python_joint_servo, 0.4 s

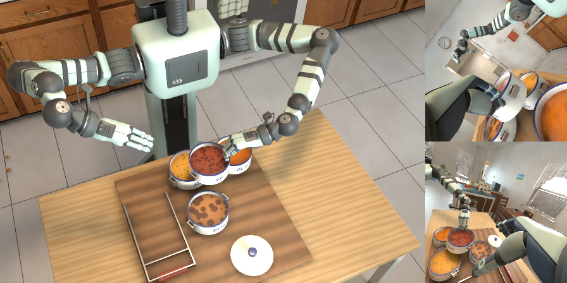R joints 154 66 59 93 55 -57 -63, 433 -249 348, -18 50 -85, 75 63 21, 81, tips 13 -10 103, 18 89 104, 3 90 105, -11 90 102. L joints 115 43 54 106 -3 -39 -93, 438 16 145, -6 -50 -87, 12 86 -50, 0, tips 13 -36 103, 18 -44 104, 4 -43 105, -11 -48 102. Torso joints 695. Base. Camera 1158 -342 1239, -56 24 -79, 38 92 1
right.servo_j([2.686, 1.150, 1.029, 1.628, 0.967, -0.998, -1.100])
right.gripper.move(0.081)
right.move_thumb(0.013, -0.010, 0.103)
right.move_index(0.018, 0.089, 0.104)
right.move_middle(0.003, 0.090, 0.105)
right.move_ring(-0.011, 0.090, 0.102)
left.servo_j([2.012, 0.743, 0.938, 1.852, -0.056, -0.680, -1.622])
left.gripper.move(0.000)
left.move_thumb(0.013, -0.036, 0.103)
left.move_index(0.018, -0.044, 0.104)
left.move_middle(0.004, -0.043, 0.105)
left.move_ring(-0.011, -0.048, 0.102)
torso.move(0.695)
base.move(0.000, 0.000, 0.000)

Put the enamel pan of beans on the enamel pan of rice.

right.servo_j([2.687, 1.149, 1.029, 1.627, 0.967, -0.998, -1.098])
left.servo_j([2.017, 0.677, 0.985, 1.999, -0.040, -0.520, -1.592])
left.move_thumb(0.018, -0.067, 0.083)
left.move_index(0.016, -0.024, 0.093)
left.move_middle(0.004, -0.030, 0.097)
left.move_ring(-0.009, -0.041, 0.100)
